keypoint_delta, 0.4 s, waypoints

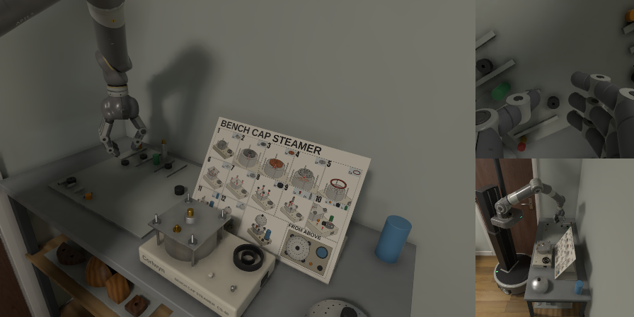R -353 429 887, 0 100 -1, -90 0 -44, 37, tips 0 -32 176, 30 29 178, 0 29 178, -30 29 178. Base. Camera 1342, 3 45 89, 100 -7 0

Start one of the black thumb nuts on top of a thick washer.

R473539552497500516506501486t500500500i500500500m500500500r500500500 B500500500
